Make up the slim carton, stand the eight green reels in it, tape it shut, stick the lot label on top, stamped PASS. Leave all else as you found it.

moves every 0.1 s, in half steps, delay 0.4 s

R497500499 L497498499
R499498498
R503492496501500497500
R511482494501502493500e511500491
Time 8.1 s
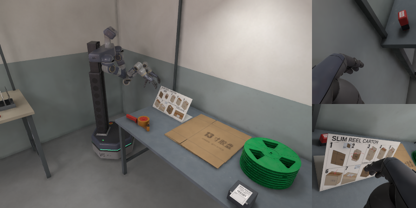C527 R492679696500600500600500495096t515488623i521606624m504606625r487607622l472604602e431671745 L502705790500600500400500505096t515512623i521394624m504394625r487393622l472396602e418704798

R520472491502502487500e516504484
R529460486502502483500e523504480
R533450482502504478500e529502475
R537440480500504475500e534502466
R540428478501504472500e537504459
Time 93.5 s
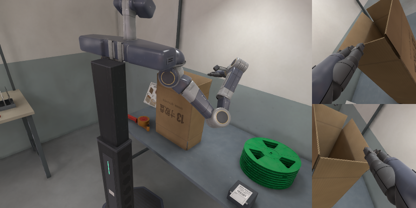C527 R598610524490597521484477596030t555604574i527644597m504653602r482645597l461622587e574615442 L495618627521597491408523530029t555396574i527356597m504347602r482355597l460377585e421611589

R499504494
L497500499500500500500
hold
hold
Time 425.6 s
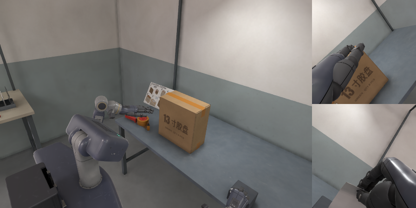C527 R610699412556550566532413538000t515541623i522551626m505553625r488546621l473549609e560681292 L481647485540591513413542473029t555396574i527357597m504347602r482355597l460377585e412684470

hold
R499500498e496508500
Re477542496
Re456578499
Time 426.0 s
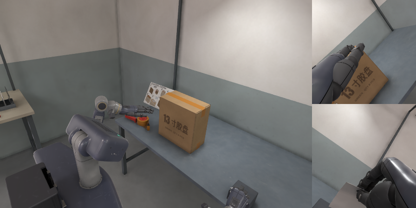C527 R609698411556550566532413538000t515541623i522551626m505553625r488546621l473549609e560679292 L481647485540591513413542473029t555396574i527357597m504347602r482355597l460377585e412684470

Rt502509497i499491497m500495498e447590507
Re444586515
Re446576523
Re452562524
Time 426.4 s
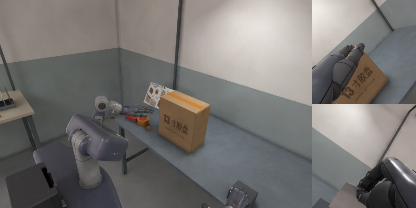C527 R609698411556550566532413538000t515541623i522551626m505553625r488546621l473549609e555688291 L481647485540591513413542473029t555396574i527357597m504347602r482355597l460377585e412684470

Re459550525
Re465540524
Re473532522
Re478524519
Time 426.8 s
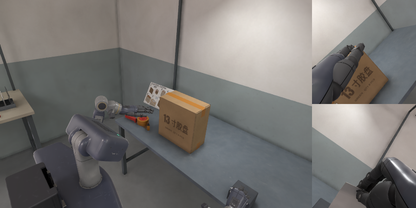C527 R609698411556550566532413538000t516540624i522551626m504552625r488546621l473549609e546701294 L481647485540591513413542473029t555396574i527357597m504347602r482355597l460377585e412684470

Re484518516
R499498498e485516515
Re487514514
Re489510513
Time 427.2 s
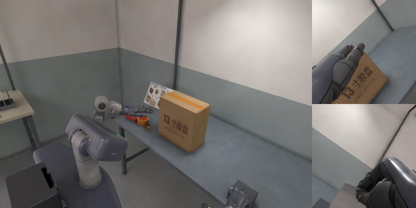C527 R609698411556550566532413538000t516540624i522551626m504552625r488546621l473549609e538711299 L481647485540591513413542473029t555396574i527357597m504347602r482355597l460377585e412684470

Re491510512
Re491510512
Re493506508
hold
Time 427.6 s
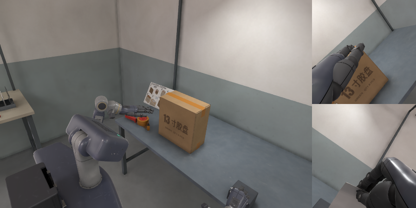C527 R609698411556550566532413538000t516540624i522551626m504552625r488546621l473549609e535714302 L481647485540591513413542473029t555396574i527357597m504347602r482355597l460377585e412684470

hold
R497498499 L500500500
R491490505496498502500e507496501 L499500507500496500500
R479480512494498506500e520490498 L497502520500492500500
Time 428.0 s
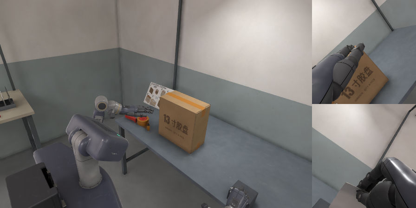C527 R609698411556550566532413538000t516540624i522551626m504552625r488546621l473549609e533716303 L481647485540591513413542473029t555396574i527357597m504347602r482355597l460377585e412684470

R460466522489498509500e538476498 L496506539500486500500
R445450533485498510500e557464503 L499508556500480500500
R436442537483498514500e570452516 L498510563500476500500
R435442540481496515500 L499510560502476499500
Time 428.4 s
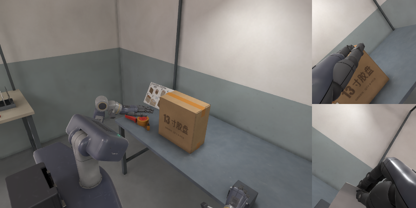C527 R608696412555551566533414539000t516540624i522551626m504552625r488546621l473549609e534715304 L481647487540591513414542471029t555396574i527357597m504347602r482355597l460377585e412684470

R437440539483494514500 L499506544502482499500
R440438536483490511500 L500502525500488500500
R447436532488480507500 L499500510
R456434529493472504500
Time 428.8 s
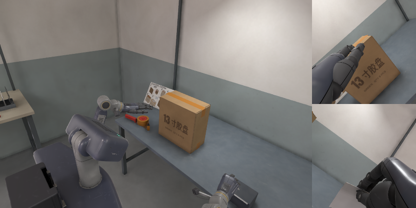C527 R594685421547565559541424551000t516540624i522551626m504552625r488546621l473549609e549705306 L480650501537591520420542457029t555396574i527357597m504347602r482355597l460377585e411684470

R462432526499466503500
R463432525501460502500e538410490
R468432525500458500500
R468432525500458500500
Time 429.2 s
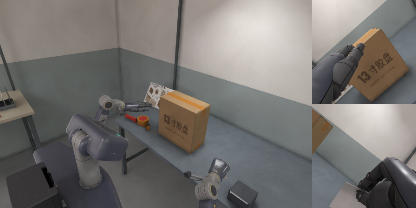C527 R582671429535573558537432564000t516540624i522551626m504552625r488546621l473549609e563688312 L480650505536591522423542452029t555396574i527357597m504347602r482355597l460377585e411684470

R468432525501460502500
R468432525501460502500
R466430526503460501500
R461432528504458503500
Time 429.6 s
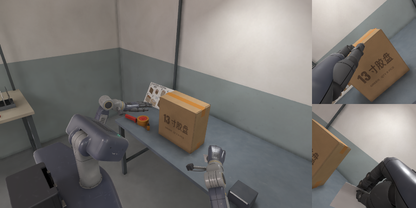C527 R574657435516574565516433572000t516540624i522551626m504552625r488546621l473549609e571668311 L480650505536591522423542452029t555396574i527357597m504347602r482355597l460377585e411684470

R454442537505458504500
R446450543507462505500
R438458553512464505500e492508589
R430466559515464506500e485508593
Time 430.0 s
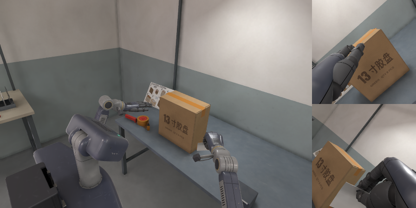C527 R567643441498573568497432573000t516540624i522551626m504552625r488546621l473549609e573660316 L480650505536591522423542452029t555396574i527357597m504347602r482355597l460377585e411684470

R427468563516466507500
R428468565514466508500
R428470565514466508500
R428470565516466507500e450492600
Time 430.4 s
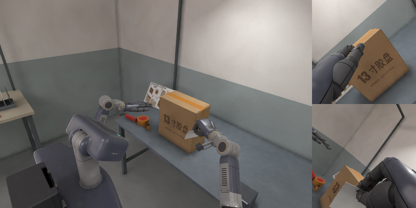C527 R554633452475569568479427565000t516540624i522551626m504552625r488546621l473549609e573661335 L480650505536591522423542453029t555396574i527357597m504347602r482355597l460377585e411684470

R431470561516466507500e444478597
R437470555514470508500e440470590
R454478541510478506500
R472486524506486503500
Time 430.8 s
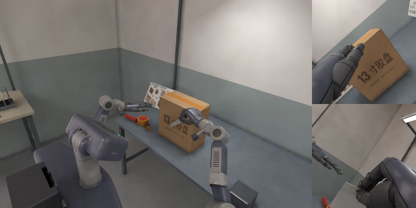C527 R537626467453559565468419550000t516540624i522551626m504552625r488546621l473549609e566662358 L480650505536591522423542452029t555396574i527357597m504347602r482355597l460377585e411684470

R488492507
hold
hold
R501500497
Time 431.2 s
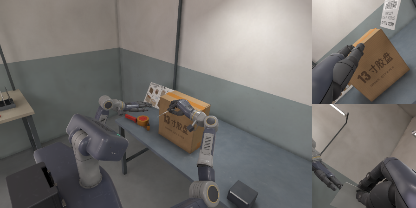C527 R525620478437551559463414535000t516540624i522551626m504552625r488546621l473549609e554657376 L480650505536591522423542452029t555396574i527357597m504347602r482355597l460377585e411684470

hold
B504502500
B512506501
B521510501
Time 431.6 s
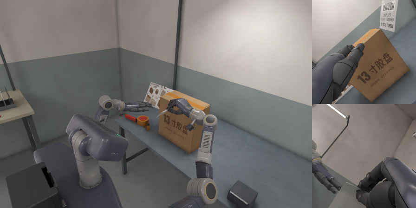C527 R524620479436550558463414534000t516540624i522551626m504552625r488546621l473549609e552655378 L480650505536591522423542453029t555396574i527357597m504347602r482355597l460377585e411684470

L503504505500500500500 B529513501
B536516501
B541519502
Rt503509497i498491496m500495497 B546521502
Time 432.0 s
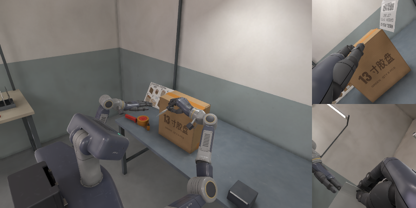C527 R525620483436550558463414534000t516540624i522551626m504552625r488546621l473549609e553655384 L482650509536591522423542452029t555396574i527357597m504347602r482355597l460377585e413684475

B551523503
B554524503
B555525503
B556526502
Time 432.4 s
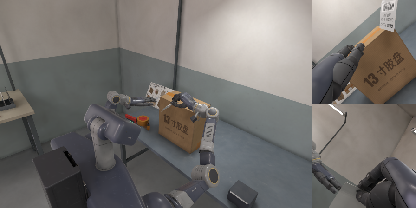C527 R532620499436550558463414534000t516540624i522551626m504552625r488546621l473549609e559655396 L488650525536591522423542452029t555396574i527357597m504347602r482355597l460377585e418685487

B555525502
B553524502
B549522503
B545520502
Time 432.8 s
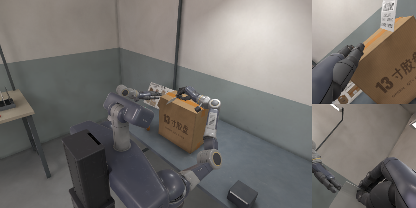C527 R542620528435551557463414534000t516540624i520551625m504551624r488546621l473549609e572655427 L499650553536591523423542451029t555396574i527357597m504347602r482355597l460377585e430685516

B539518502
B532515501
B525512501
B518508501
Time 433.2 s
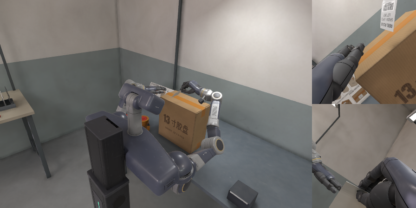C527 R551620550435551557462414534000t516540624i520551625m504551624r488546621l473549609e581655450 L507651575536591523424542451029t555396574i527357597m504347602r482355597l460377585e439684538

B509504501
hold
hold
hold
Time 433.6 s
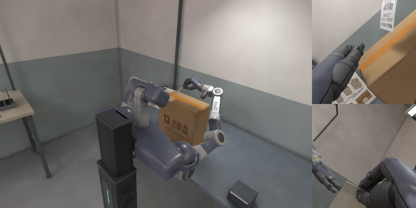C527 R555620563435551556462414534000t516540624i520551625m504551624r488546621l473549609e586656462 L511650587535591523424542451029t555396574i527357597m504347602r482355597l460377585e443684550

Rt502509497
hold
hold
hold
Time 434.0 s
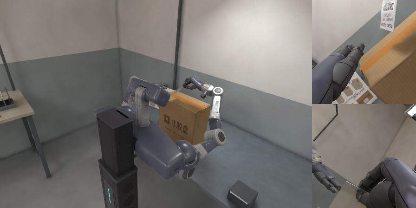C527 R555620562435550557462414533000t516540624i520551625m504551624r488546621l473549609e586656463 L511650587536591523424542451029t555396574i527357597m504347602r482355597l460377585e443684550

hold
R498508496500498500500
R496520497
R495534498501494502500
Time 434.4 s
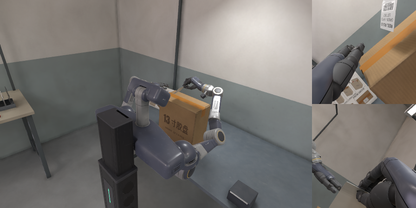C527 R556620563435551556462414533000t516540624i520551625m504551624r488546621l473549609e586655463 L512650588535591523424542451029t555396574i527357597m504347602r482355597l460377585e443684551

R494544497503492501500
R494548497502492499500
R495544496
R499534494499498498500
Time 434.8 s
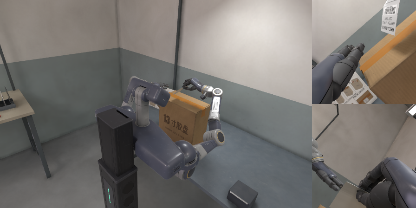C527 R555623563434551556462414533000t516540624i520551625m504551624r488546621l473549609e586657463 L512650588535591523424542451029t555396574i527357597m504347602r482355597l460377585e443684551

R502528492
R507524487495498496500
R510522485494500494500 L503500494
R508516486496500493500t501509497m500496498 L509504488
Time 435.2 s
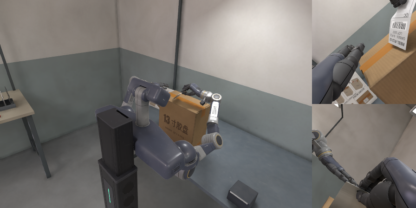C527 R554633563432550553460414531000t516540624i520551625m504551624r488546621l473549609e585663464 L512650588535591523424542451029t555396574i527357597m504347602r482355597l460377585e443684551

R506512490497500495500 L514506481
R503508494498500496500e506494494 L517508477
R503506494 L520510473
R503504494499500498500 L521510472
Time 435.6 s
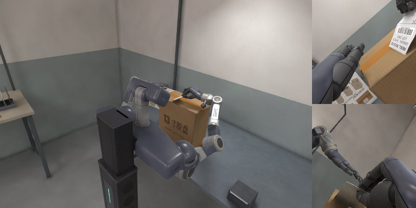C527 R556639561433555551457416533000t515540624i520551625m504551624r488546621l473549609e586666461 L512651587535591523424542451029t555396574i527357597m504347602r482355597l460377585e444685550

R502504495 L520510471
R502504495499500498500 L520510471
R501506493498500496500 L521510472
R501506493 L521510472
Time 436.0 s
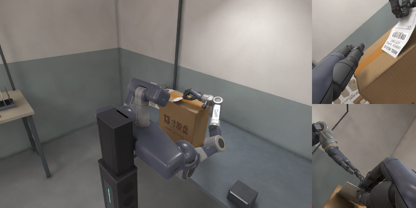C527 R557641560434557550455418534000t515540624i520551625m503551624r488546621l473549609e587665460 L517653582535591523424542451029t555396574i527357597m504347602r482355597l460377585e446687550

R502504495499500498500 L521510472
R502504495499500498500 L521510472
R502504495499500498500 L521510472
R502506495499500498500 L520510471500498500500
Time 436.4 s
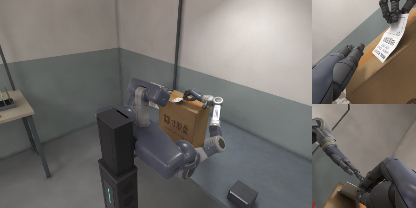C527 R557642560435558549454419535000t515540624i520551625m503551624r488546621l473549609e588665460 L521656577535591523424542451029t555396574i527357597m504347602r482355597l460377585e447689549

R502506495499500498500 L521510472
R501508493498500496500 L519512476e506506499
R501510493498500496500 L515514478e503508496
R502512495496500497500 L513516482
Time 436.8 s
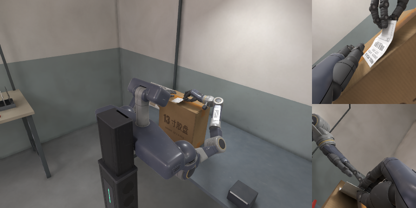C527 R558644559436559549453419536000t515540624i520551625m503551624r488546621l473549609e588666460 L525658571535591523424542450029t555396574i527357597m504347602r482355597l460377585e450691549

R502512495495500496500 L512518484
R503510496 L511520487
R502506495499500498500t500507498i500493498m501497499 L508520489
R500504496499500498500t500502499i500498499m500499499 L502520492
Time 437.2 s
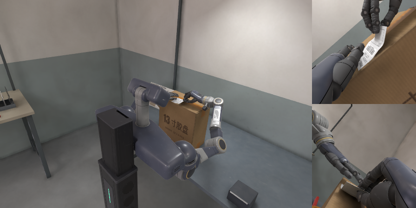C527 R558646558437562547451421538000t515540624i520551625m503551624r488546621l473549609e589666459 L530662566535591523425542450029t555396574i527357597m504347602r482355597l460377585e452693548

R501502497t500499500i500501500m500501500r500501500l500501500 L502518495
Rt500498500i500503500m499503500r500502500l500503500 L501512497
Rt500498500i500506501m500505501r500504500l500504500 L501508497i500499500
R498498496t500497499i500505500m500505500r500505500l500505500
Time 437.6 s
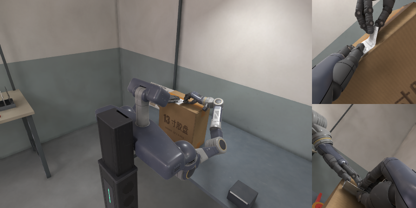C527 R558648558439564546449423539000t515539624i521551626m504551624r488546621l473549609e589667458 L531667564535591523425542450029t555396574i527357597m504347602r482355597l460377585e452697545

Rt501491500i500516500m500510501r500516501l500512500 Lt499499500i500501502r500501501
Rt501489500r500513501 Li500501501m500502502
R502498495t501490500i501511499m500507501r500511500 Lt500500501m500502503r500501502
R508498489t501490500l499506500 Lt501500500
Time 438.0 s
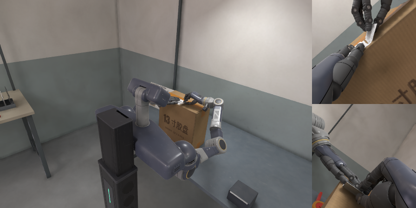C527 R558649558439564546449423539003t514535624i520551626m503555624r488550621l473553609e589666459 L531668564536590524425543450031t555396574i527355595m504345600r482354596l460377585e452699544

R515498482t502490501m501501500r500502500 Lt502501500i499502502r500502502
R524498473 Li499503503r500503503
R534496466t502490502 Lt501501501
R543494458t502490502l500501500 Lt499500502r499501501
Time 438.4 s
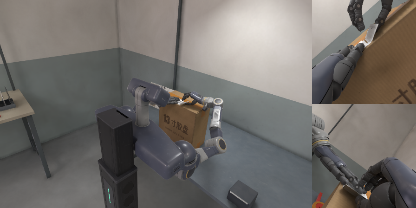C527 R558648558439564546449423539020t514530623i521565626m503564625r488564621l473564609e589667458 L531668564536590524425543450031t556396574i527355595m504345600r482354597l460377585e452699543

R547490453t502490502e526498468 L503502496
R545486450 L506504494i500502503
R550482445t500495501 L509504491t501500500i500502503r500501501
R552476442t499501500 L509504488t500500499
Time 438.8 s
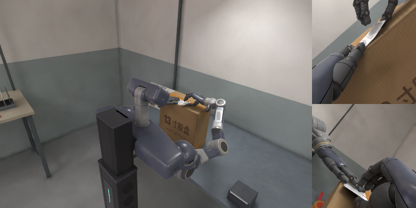C527 R564647552439564547449423539024t516526624i521565626m504564625r488565621l472567609e592668454 L532668564536590524425544451030t557396574i527356596m504346601r483355597l460377585e452699544

R552476444t499508500 L509504488t501500500
R539482455t499509499 L508504489i502502502m502502502r501501501
R524488473e511488483 L506504490t499499500r502501502
R509494488e507488492
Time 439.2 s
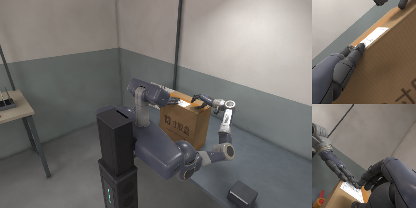C527 R575644541439564547449423539030t516519625i521565626m504564625r488565621l472567609e598668446 L533668563537590524426544450031t557397574i525356597m503346601r481355597l460377585e453699544

R502498495e502496499 Lt501500500i502502503m502504503r502502502
Li502503503r501501501
Li502503503m502504504
Li502501501m502502502r501502502
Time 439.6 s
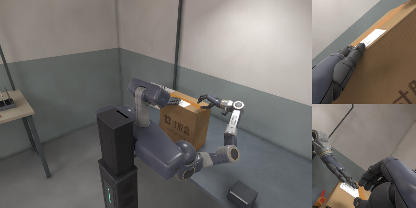C527 R581641534439564547449423539022t515528624i521565626m504564625r488565621l472567609e600666442 L534668562537590524426544449030t557396574i526356596m504346601r482354597l460377585e454699544

Lt498499500i502503503
R500500496 Lm502502503
Lm501502502
Lt501500500m501502503r501502502
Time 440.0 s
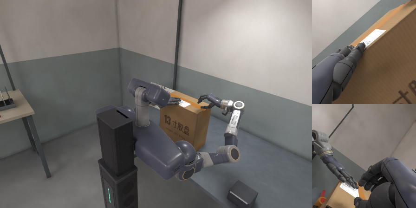C527 R581641534439564546449423539021t515528624i521565626m504564625r488565621l472567609e600666442 L534668562537590524426544449030t557396574i527356596m505346600r482355597l460377585e454699544

Lm501504505
hold
Lr501502503
R502498495 L503504494t498500500r501503503
R506494490 L507504492r501502502
R512486484 L510504485i501503503r501502502
R521478477 L518504479i501503503
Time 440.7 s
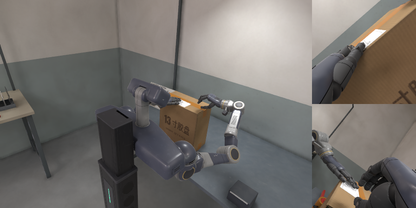C527 R581641534439564546449423539021t515528624i521565626m504564625r488565621l472567609e600666442 L534668562537590524426544450030t557396574i527357596m505346601r483355597l460377585e454699544

R527474469 L522506474r501502503
R527472467 L524506473i500503504m501503504r501502502
R530472467 L525504470i500502503
R530472467 L525504470r501502502
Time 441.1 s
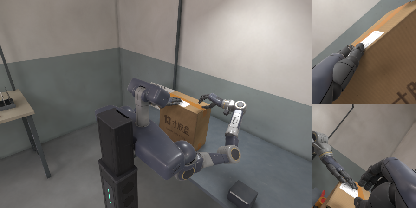C527 R583639531439564546449423539021t515528624i521565626m504564625r488565621l472567609e601665441 L536668560537590524426544449029t555396574i527357597m504347602r482356598l460377585e456698545

R528470468 L526506472
R527470467 L524504473m501504504r501502503e519484510
R525474470 L522498474r501502502
R520480475 L518488479i502502502
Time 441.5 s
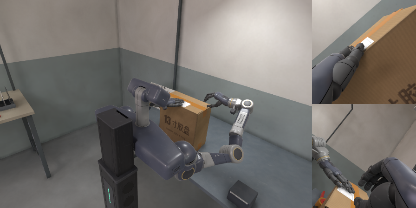C527 R590633524439564546449423539021t515528624i521565626m504564625r488565621l472567609e603661438 L540668555537590524426544449029t555396574i526357597m504347602r482356598l460377585e460697546

R512486484 L509472488m502502502
R504494491 L496452502i500500499r500499499
L480440518i499498498m500498497r499498498
L462438535i499498498m499497497r499498498
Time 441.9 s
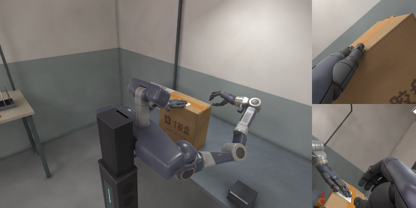C527 R596627519439564547449423539021t515528624i521565626m504564625r488565621l472567609e604656436 L545667550536590524425543450028t555396574i527358599m504349604r483357599l460377585e465693548

R497498499 L450438546m499497497
L443436554e466460517
L444438556i500500499
L447442552
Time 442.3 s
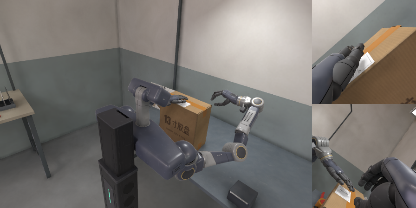C527 R596626518439564546449423539021t515528624i521565626m504564625r488565621l472567609e604656436 L541655554535591523425542450029t555396574i527357597m505348603r483356598l460377585e466684554

L455452543e459460509
L470466528e455466506
L483482514
L494492506
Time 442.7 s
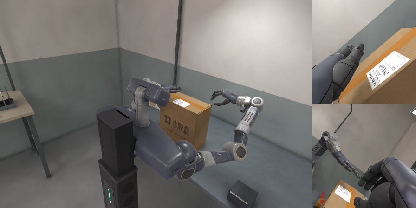C527 R596626518439564546449423539021t515528624i521565626m504564625r488565621l472567609e604656436 L530642566535591523424542450029t555396574i527357597m505346602r482355598l460377585e459675557

hold
hold
hold
hold
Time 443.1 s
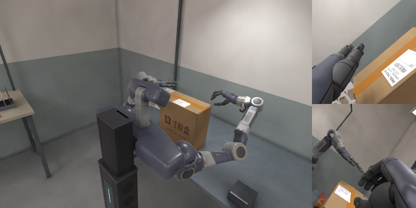C527 R596626518439564546449423539021t515528624i521565626m504564625r488565621l472567609e604656436 L525637571535591523424542450029t555396574i527357596m505346602r482355598l460377585e453671558

Li500500501
Lt510507505i499504506m500502503
Lt523532521i497511513m500512511r501505506l501501501
Lt515562539i495526522m499528519r503516514l504506507
Lt481585545i496528519m499539518r504524518l508512512
Lt442587531m500531512r504528517l509514513
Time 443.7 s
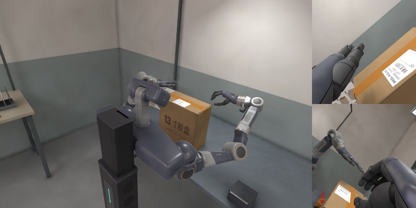C527 R596626518439564546449423539021t515528624i521565626m504564625r488565621l472567609e604656436 L525637571535591523425542450029t555396574i527357596m505346602r482355598l460377585e453671558

Li499514507m500517505r502516509l507510509
Lt470530500m500508502r501514505l503505504
Lt490511497l502505503
Lt494504499m500503500
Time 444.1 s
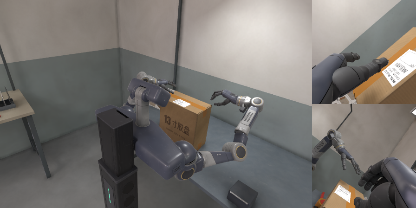C527 R596626518439564546449423539021t515528624i521565626m504564625r488565621l472567609e604656436 L525637571535591523425542450070t563468619i522384619m504381623r486375614l466385594e453671558

L498498496
R498492496e503488496 L498492496e500494500
R498480496e503474496 L499478498e500480500
R500466496e500464500 L499466498e500468500
